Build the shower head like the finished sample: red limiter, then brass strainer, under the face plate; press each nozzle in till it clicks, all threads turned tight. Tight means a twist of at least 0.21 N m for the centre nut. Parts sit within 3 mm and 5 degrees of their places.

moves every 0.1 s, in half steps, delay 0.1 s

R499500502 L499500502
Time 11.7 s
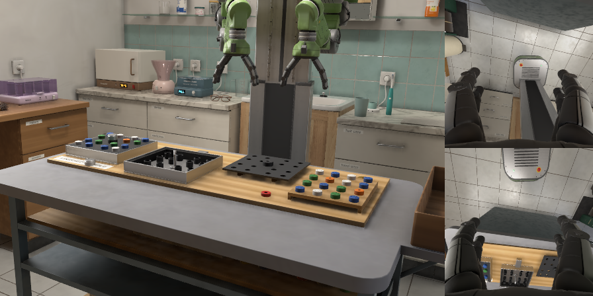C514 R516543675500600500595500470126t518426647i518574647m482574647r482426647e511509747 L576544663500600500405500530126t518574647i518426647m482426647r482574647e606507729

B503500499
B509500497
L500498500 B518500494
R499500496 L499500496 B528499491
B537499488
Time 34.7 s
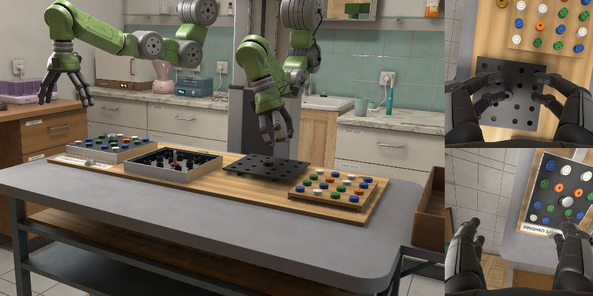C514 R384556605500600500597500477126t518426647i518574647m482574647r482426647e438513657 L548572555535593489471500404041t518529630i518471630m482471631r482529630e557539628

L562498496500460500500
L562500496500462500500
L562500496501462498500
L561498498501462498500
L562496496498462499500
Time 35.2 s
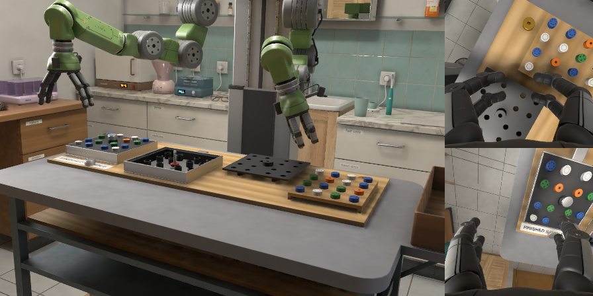C514 R384556605500600500597500477126t518426647i518574647m482574647r482426647e438513657 L564572554537593503506501400041t518529630i518471630m482471631r482529630e561535624

L562498496498460499500
L562500496500460500500
L563500498500462500500
L564498496500462500500
L562498496501462498500
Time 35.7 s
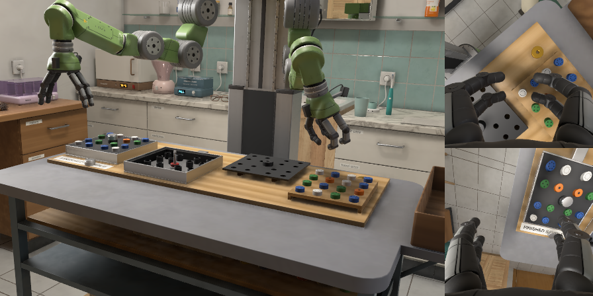C514 R384556605500600500597500477126t518426647i518574647m482574647r482426647e438513657 L581572554533593516541501409041t518529630i518471630m482471631r482529630e565530619

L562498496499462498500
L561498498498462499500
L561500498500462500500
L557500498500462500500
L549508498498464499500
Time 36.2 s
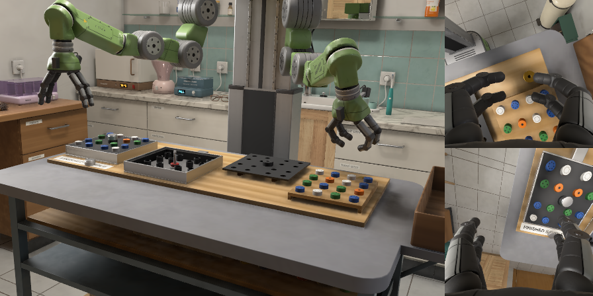C514 R384556605500600500597500477126t518426647i518574647m482574647r482426647e438513657 L595572553527593526568501427041t518529630i518471630m482471631r482529630e570527613

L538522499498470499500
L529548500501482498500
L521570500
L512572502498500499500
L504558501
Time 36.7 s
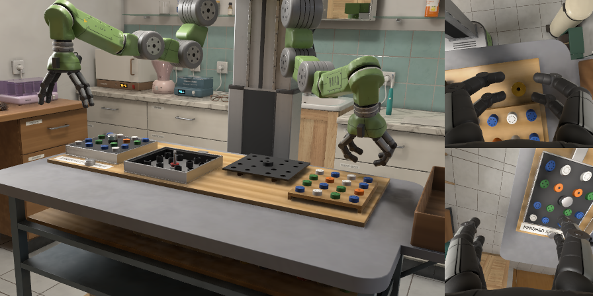C514 R385556605500600500597500477126t518426647i518574647m482574647r482426647e438513657 L603586552522593531580501440041t518529630i518471630m482471631r482529630e575535609

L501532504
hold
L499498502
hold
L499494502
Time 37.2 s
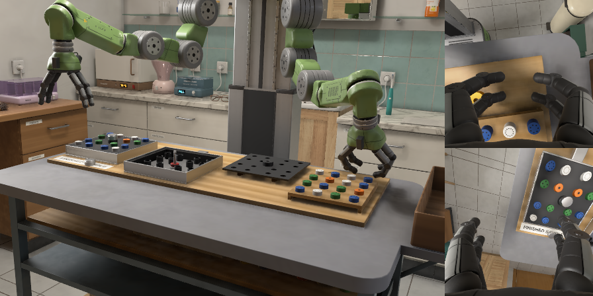C514 R385556605500600500597500477126t518426647i518574647m482574647r482426647e438513657 L603590552522593530580500440041t518529630i518471630m482471631r482529630e575539609

L499478502
L500458500
L499434498
L493420494
L477426472
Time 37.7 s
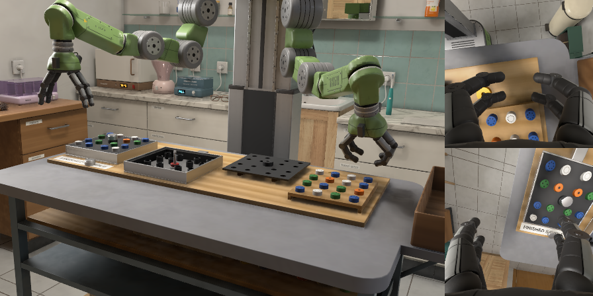C514 R385556605500600500597500477126t518426647i518574647m482574647r482426647e438513657 L603578551522593529580500440041t518529630i518471630m482471631r482529630e575529608

L459444450
L451464435
L449476434
L459484448
L472488467
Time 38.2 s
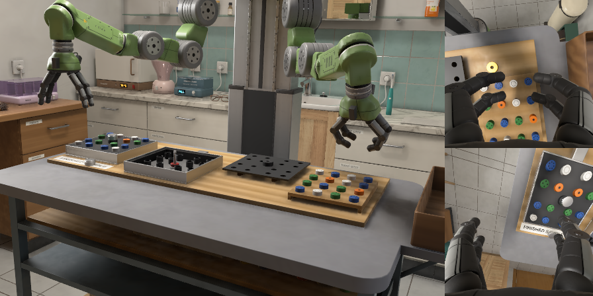C514 R384556605500600500597500477126t518426647i518574647m482574647r482426647e438513657 L591568536523592531580500440041t518529630i518471630m482471631r482529630e572517594

L486492485
Le497480491
Le499482496
Le499482496
Le499480496
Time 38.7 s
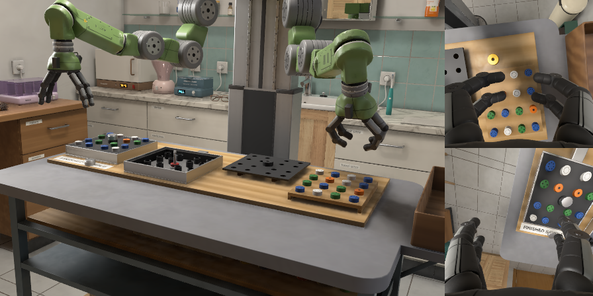C514 R385556605500600500597500477126t518426647i518574647m482574647r482426647e438513657 L589567534522593530580500440041t518529630i518471630m482471631r482529630e571516592

hold
L499500502
hold
hold
hold
L497506522
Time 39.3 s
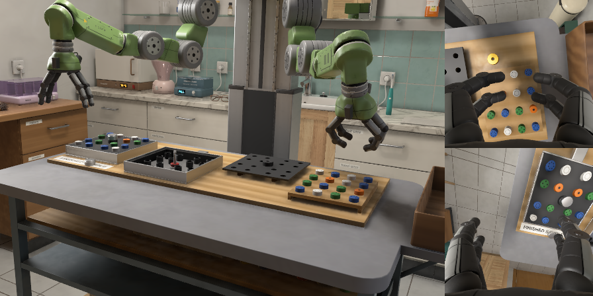C514 R385556605500600500597500477126t518426647i518574647m482574647r482426647e438513657 L589568534522593530580500440041t518529630i518471630m482471631r482529630e571517592

L493516546
L489526570500498500500
L489530584
L487536592
L488542588502498501500
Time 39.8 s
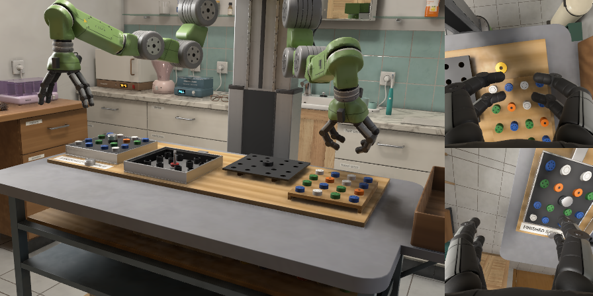C514 R385556605500600500597500477126t518426647i518574647m482574647r482426647e438513657 L587574549522593529581499441041t518529630i518471630m482471631r482529630e569524610

L492554569
L494564546
L497560522
L500548506
L501526502
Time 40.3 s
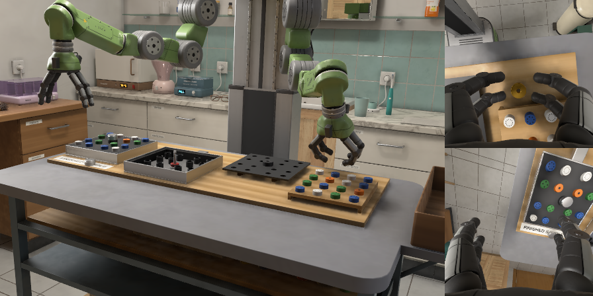C514 R384556605500600500597500477126t518426647i518574647m482574647r482426647e438513656 L585588562522593530581500441041t518529630i518471630m482471631r482529630e569535620

L501508502
hold
hold
L500506500
L500516500
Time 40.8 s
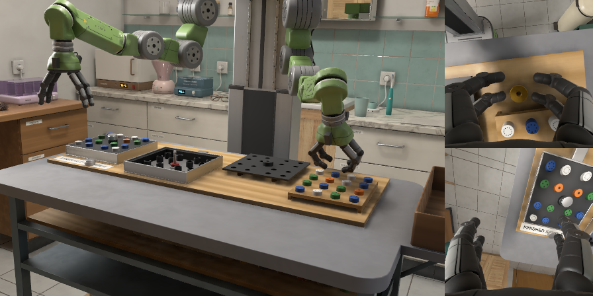C514 R385556605500600500597500477126t518426647i518574647m482574647r482426647e438513657 L585590562522593530581500442041t518529630i518471630m482471631r482529630e569537620

L502520501
L501516502t500495500i500503500m500503500r500497500e501504498
L501510502t500492500i500505500m500505500r500492500e501498498
Re499502498 L501506502t500494500m500505500r500493500e499496498
Li500505500m500505500
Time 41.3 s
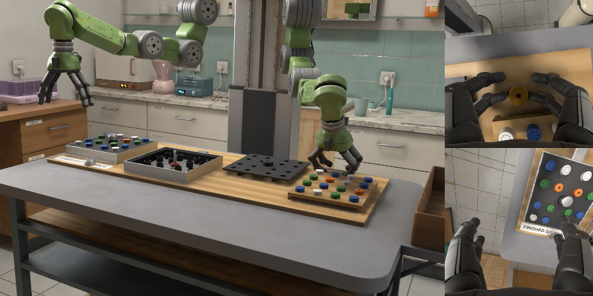C514 R384556605500600500597500477126t518426647i518574647m482574647r482426647e438513657 L585594562522593530581500441032t518523631i518474630m482472631r482525630e569538620

Li500505500m500505500r500496500
Li500505500m500505500
Lt500498500m500501500r500500501
Lt500502500i500501500r500499500
Lt500500499i500503499m500505499r500496499
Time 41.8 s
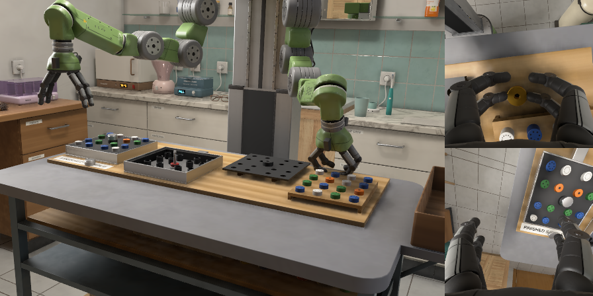C514 R384556605500600500597500477126t518426647i518574647m482574647r482426647e438514656 L585594562521593530581500441024t518521631i518481630m482473630r482521630e569538620

Lt500498498i500505497m500508497r500493497
L501498502t500496498i500507497m500510497r500492497
L501476502r500492497
L500448500
L497418495
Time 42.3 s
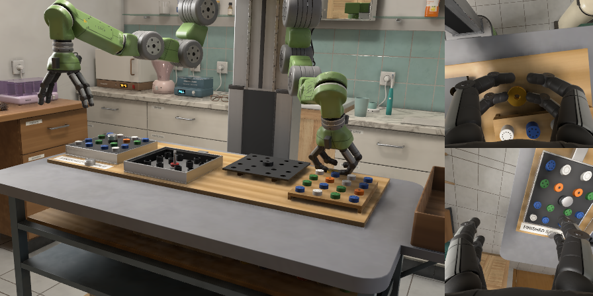C514 R385556605500600500597500477126t518426647i518574647m482574647r482426647e438513656 L585589561522593530581500441015t518518628i518487627m482475630r482520630e569534620

L491402483
L474420455
L454448432
L430476435
L409492456500498500500
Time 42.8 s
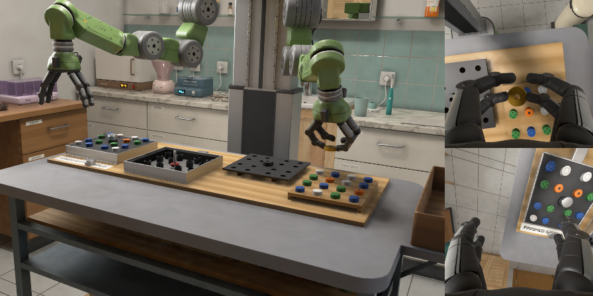C514 R385556605500600500597500477126t518426647i518574647m482574647r482426647e438514656 L575572549522593531581500441014t518518628i518488627m482475630r482520630e565519607

L397500490500496500500
L390498517498494501500
L390496532498494501500
L392498534
L392500532499496502500
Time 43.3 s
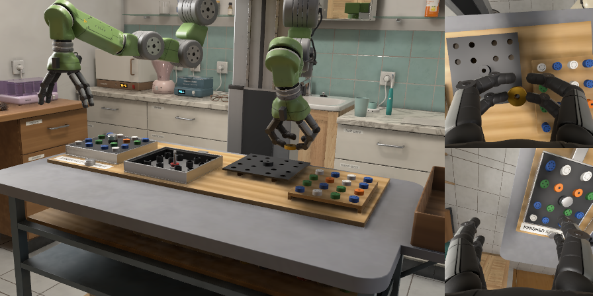C514 R384556605500600500597500477126t518426647i518574647m482574647r482426647e439514657 L550572551521593531583499445014t518518628i518488627m482475630r482520630e557516606

L391500528499494502500
L391500528501494502500
L393500530501494502500
L393498530
L393498530499496502500
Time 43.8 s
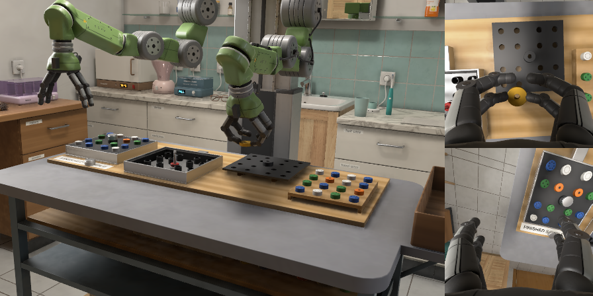C514 R384556605500600500597500477126t518426647i518574647m482574647r482426647e439514657 L518573559520593532586500448014t518518628i518488627m482475630r482520630e543513606

L393498530499494502500
L393498530499494502500
L393498530499496502500
L395500529499496502500
L397504530499494502500
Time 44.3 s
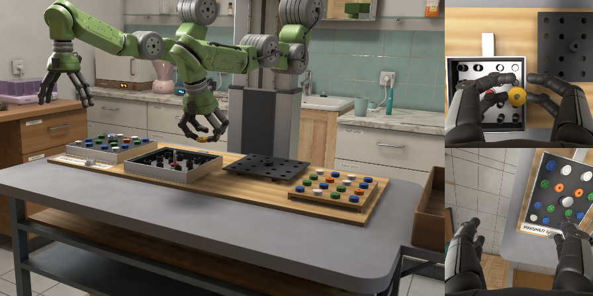C514 R384556605500600500597500477126t518426647i518574647m482574647r482426647e439514657 L489573566519592533588499452014t518518628i518488627m482475630r482520630e528514604

L407510526499494502500e440504490
L438524519
L472536508
L495528503e495520496
Le499506498
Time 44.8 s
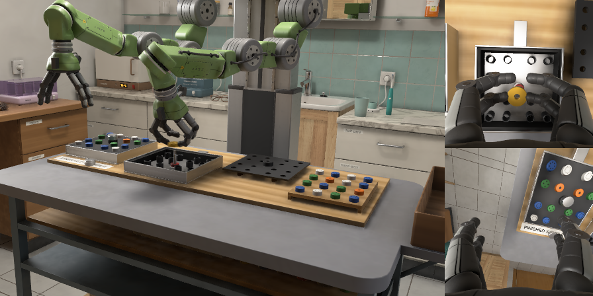C514 R384556605500600500597500477126t518426647i518574647m482574647r482426647e439514657 L474579570518592534589499454014t518518628i518488627m482475630r482520630e519517603

hold
hold
hold
hold
L504498499
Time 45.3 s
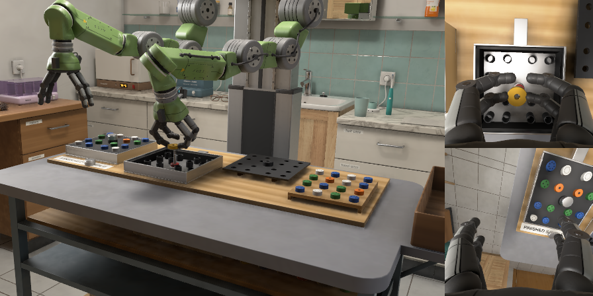C514 R384556605500600500597500477126t518426647i518574647m482574647r482426647e438514657 L474579570518593533589500454014t518518628i518488627m482475630r482520630e519517603

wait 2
R504498501
hold
L504498501
L506500500
L508502500
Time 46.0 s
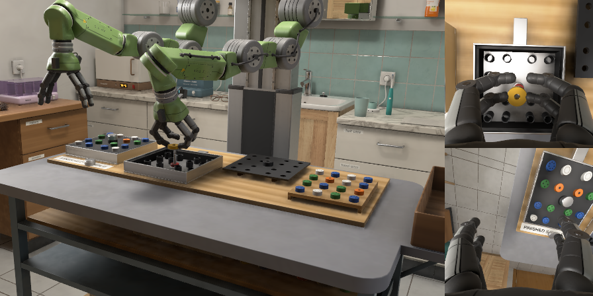C514 R384556605500600500597500477126t518426647i518574647m482574647r482426647e438514657 L474579570518593533589500454014t518518628i518488627m482475630r482520630e519517603

L510506501
L508510500
L504514501
L501516502
L503522503
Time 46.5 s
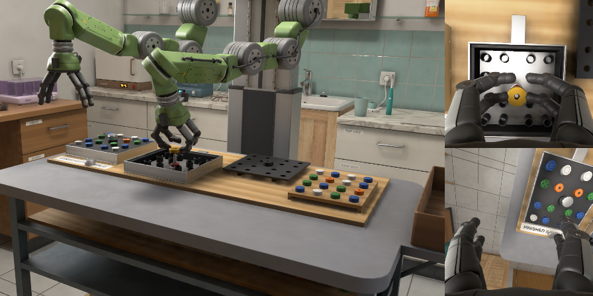C514 R384556605500600500597500477126t518426647i518574647m482574647r482426647e439514657 L475583570518593533589500454014t518518628i518488627m482475630r482520630e519520603

L504528501
L504530501
L504522501
L504514501t500501500i500498500m500507497r500494497
L504506501t500504501i500493502m500503499r500500499
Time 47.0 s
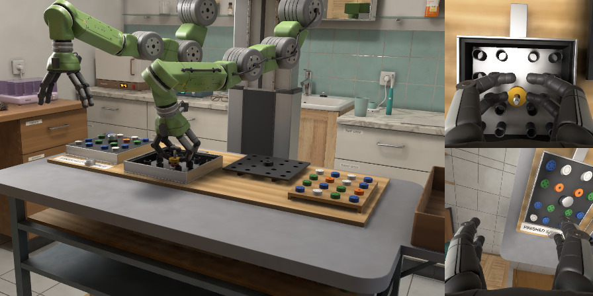C514 R384556605500600500597500477126t518426647i518574647m482574647r482426647e439514657 L475589569518593533589500454015t518518628i518488627m482475630r482520630e519524603

L503502503t500508502i500487503m500498500r500506500
Lt500508502i500486503m500497501r500508501
Lt500506501m500497501r500508501
Lr500504501
Lm500499500
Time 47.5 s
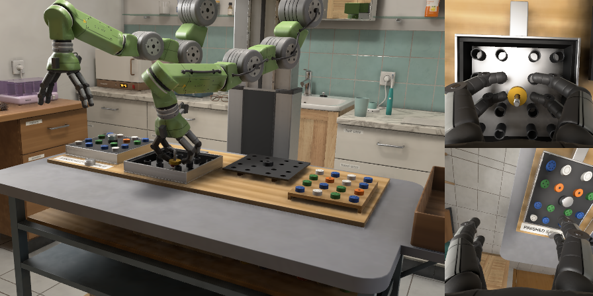C514 R384556605500600500597500477126t518426647i518574647m482574647r482426647e439514657 L475590570518593533589500454039t518528630i518473631m482472631r482528631e519524603

hold
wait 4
L504472501
L504444501
L507420498500502500500
L512414493500508500500
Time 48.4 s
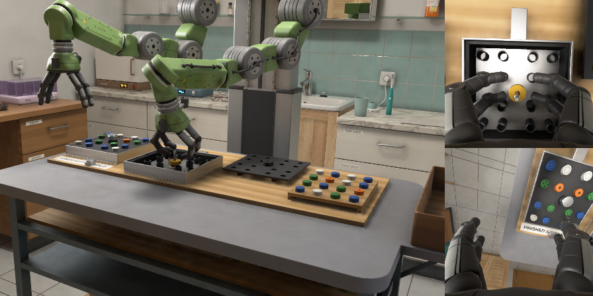C514 R384556605500600500597500477126t518426647i518574647m482574647r482426647e438514657 L475582569517593533589500454040t518528630i518472631m482472631r482528631e520519603

L524440482500520500500
L536476471502532501500
L542496465502538499500
L543498463501540498500e502492486
L545500468498540499500e508504494
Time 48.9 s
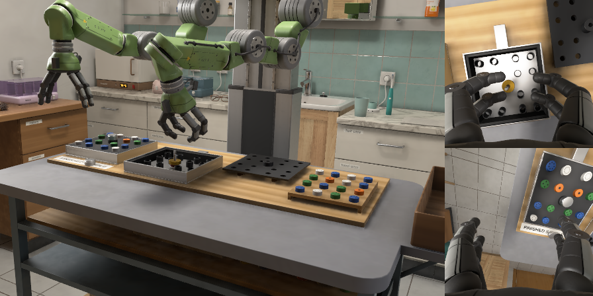C514 R384556605500600500597500477126t518426647i518574647m482574647r482426647e438514657 L483572562525593529575500434040t518528630i518472631m482472631r482528631e521510601

L550500473498540499500e515510500
Re499500498 L553498478500540500500e519508506
Re497504497 L555498483500540500500e522514511
L556498488500540500500
L559500493501538498500e531520522
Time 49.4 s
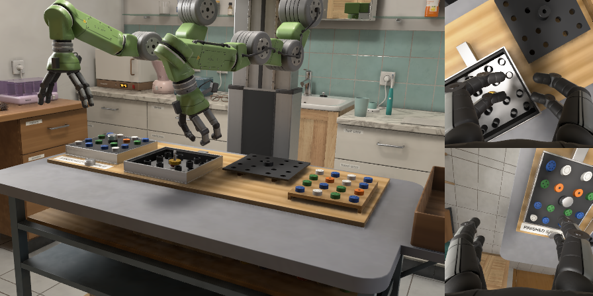C514 R384556605500600500597500477126t518426647i518574647m482574647r482426647e438514657 L495572556533593517547500411040t518528630i518472631m482472631r482528631e527512604

L562500496501538498500
L563500500500540500500
L565498505498540499500
L568498510499538498500
L571500515501538498500
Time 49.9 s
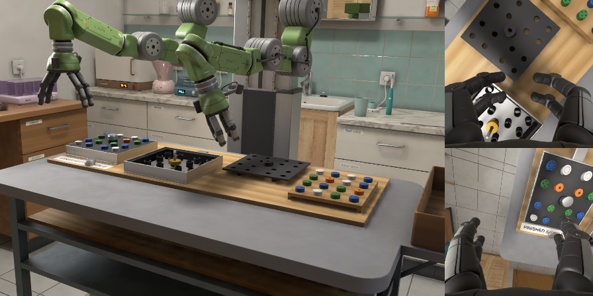C514 R384556605500600500597500477126t518426647i518574647m482574647r482426647e438514656 L512572555537593504512500401040t518528630i518472631m482472631r482528631e539517614

L572500517501538498500e552530549
Re501492498 L575500522501540498500e554540556
L577500527501538498500
L579500530501538498500
L576508531501538498500
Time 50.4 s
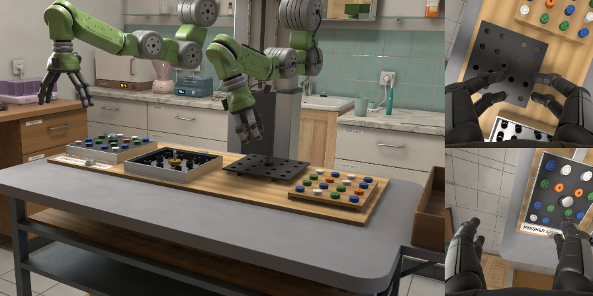C514 R384556605500600500597500477126t518426647i518574647m482574647r482426647e438513657 L531572560536593491477499403040t518528630i518472631m482472631r482528631e554526630

L561528527501528498500
L543548517501518498500
L522558509
L508554502
L502532501500500500500
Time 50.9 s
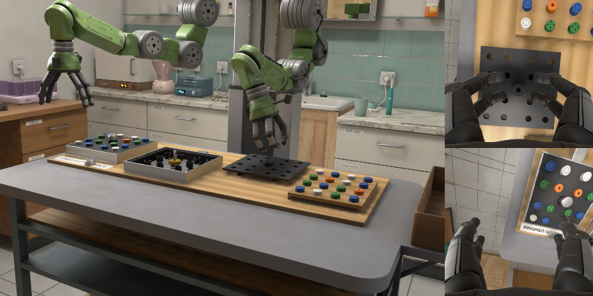C514 R384556605500600500597500477126t518426647i518574647m482574647r482426647e438513656 L542582564534593484459500409040t518528630i518472631m482472631r482528631e561535639

L501512502
hold
hold
hold
hold
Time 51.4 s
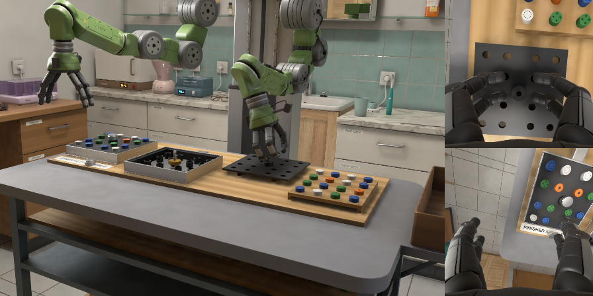C514 R384556605500600500597500477126t518426647i518574647m482574647r482426647e439513657 L542585565534593484458500409040t518528630i518472631m482472631r482528631e561536640

L500500500
L499500502
hold
Le496522493
hold
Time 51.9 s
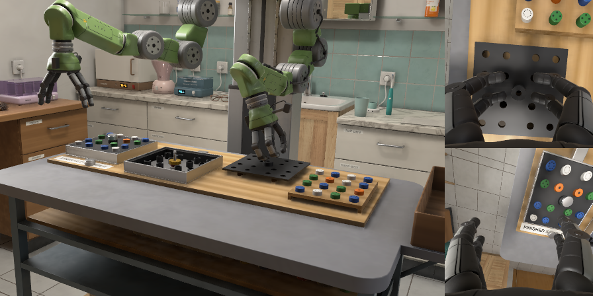C514 R384556605500600500597500477126t518426647i518574647m482574647r482426647e439513657 L542585565534593484458500409040t518528630i518472631m482472631r482528631e561537640

Le496516493
hold
hold
L502508501
L502520499
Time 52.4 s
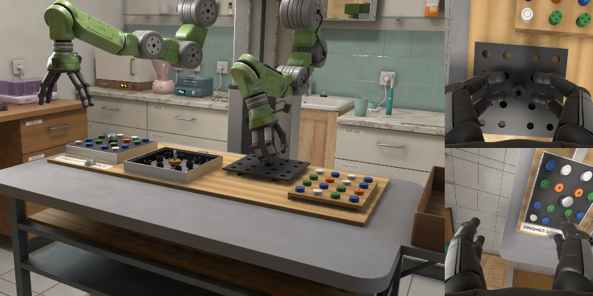C514 R384556605500600500597500477126t518426647i518574647m482574647r482426647e438513657 L542585564534593484458500409040t518528630i518472631m482472631r482528631e561539639

L502524499
L502520501t500496500i500503500m500503500r500497500
L502512501t500491500i500508500m500508500r500491500
L501506502t500493500i500506500m500506500r500494500
L501504502t500498499i500505498m500505498r500495498
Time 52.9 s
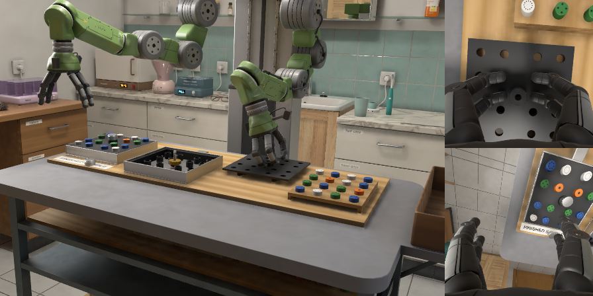C514 R384556605500600500597500477126t518426647i518574647m482574647r482426647e438513657 L542590564534593484458500409030t518522630i518476631m482476631r482523631e561541639

Lt500495497i500510495m500511495r500490495
Lt500491495i500516491m500517491r500483491
Lt500491495i500515492m500517491r500483491
Lt500495498i500508496m500516492r500484492
Lt500499500i500502500
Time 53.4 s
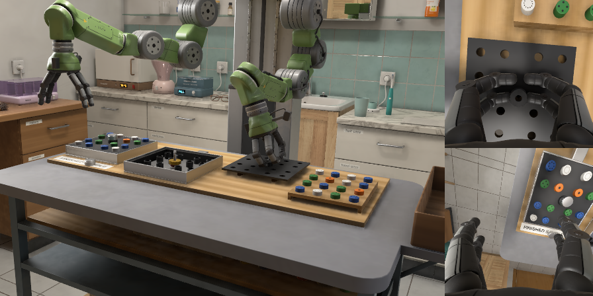C514 R384556605500600500597500477126t518426647i518574647m482574647r482426647e438513656 L542590564534593484458500409005t518513626i518492623m482480629r482520629e561541639

Li500499502
L501496502
L501474502
L498446501
L479422500m500515492r500485492
L458414500t500501500i500499500m500515493r500486493e474464469
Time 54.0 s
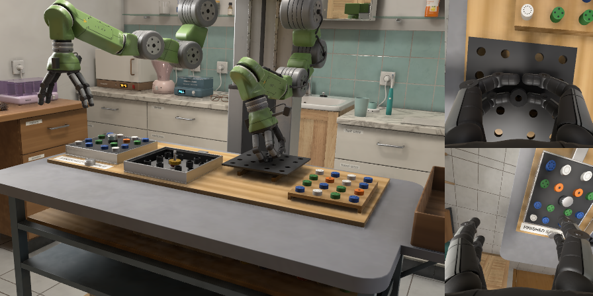C514 R384556605500600500597500477126t518426647i518574647m482574647r482426647e439513657 L541583564534593484458500409003t518512626i518493624m482480629r482520629e560537638

L427432499m500514493e458470460
L404462500
L391484501m500515492r500485492
L389494500t500499500i500501500
L389496500m500516492e430476460
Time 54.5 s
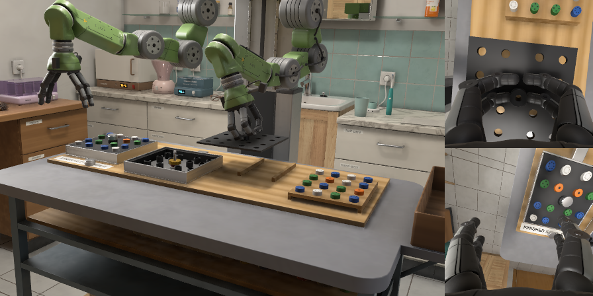C514 R384556605500600500597500477126t518426647i518574647m482574647r482426647e439513657 L519572564535592484459500409004t518513626i518492624m482480629r482520629e546530628

Re499500498 L389498500r500484492e427466464
L389498500
L391498501r500485492
L393502501m500515492
L399508501i500499500m500515493
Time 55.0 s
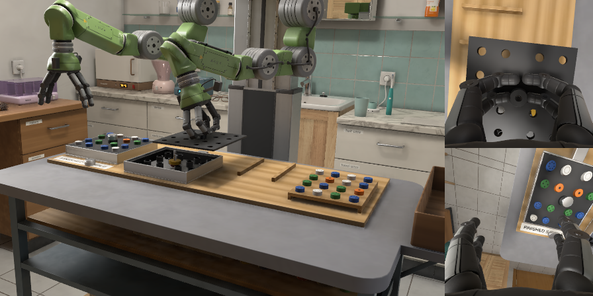C514 R384556605500600500597500477126t518426647i518574647m482574647r482426647e439513657 L489572563536592484459501409003t518512626i518493624m482480629r482520629e526523619

L433524501t500501500m500514493r500486493
L468536501
L494528500
Lm500515493r500485493
Lt500499500i500501500m500516492r500485492
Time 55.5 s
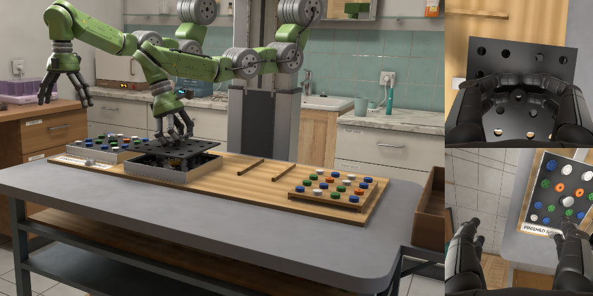C514 R384556605500600500597500477126t518426647i518574647m482574647r482426647e439513657 L476578563535592484459500409004t518513626i518492624m482480629r482520629e519524617

Lr500484492
hold
L504502501501498502500
L504506499501494502500m500515492r500485492
L504510499i500499500
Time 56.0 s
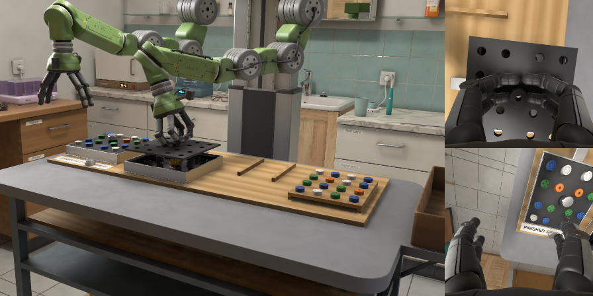C514 R384556605500600500597500477126t518426647i518574647m482574647r482426647e439513657 L476578563534593485459500409003t518512626i518493624m482480629r482520629e519525616

L504510499499498502500t500501500m500514493r500486493
L504512501
L504514501
L502516501
L502516501t500499500i500501500m500515492r500485492
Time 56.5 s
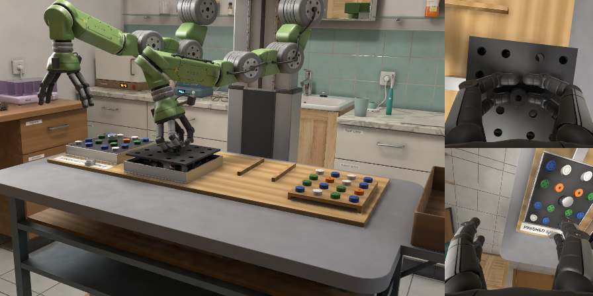C514 R384556605500600500597500477126t518426647i518574647m482574647r482426647e439513657 L477583563534593485461500408004t518513626i518492624m482480629r482520629e519527616

L502510501m500516492
Lm500516492r500485492
hold
hold
Lt500501500i500499500m500515493r500486493
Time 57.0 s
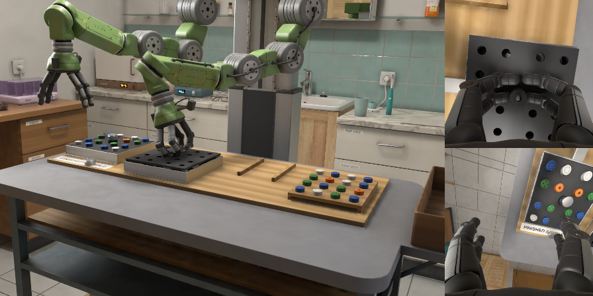C514 R384556605500600500597500477126t518426647i518574647m482574647r482426647e439513657 L477585563534593485461500408003t518512626i518493624m482480629r482520629e519528616

L503498503m500514493
L503500503501498502500r500487493
Lm500515493r500486493
L504502501501498502500t500499500i500501500m500516492r500485492
L504504501
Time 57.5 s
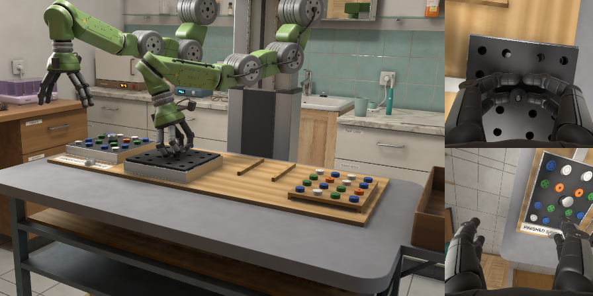C514 R384556605500600500597500477126t518426647i518574647m482574647r482426647e439513657 L477585563533593486462500408004t518513626i518492624m482480629r482520629e520529616

L504506501
L504508501
Li500499500m500515492r500486493
Lt500501500
Lm500515493
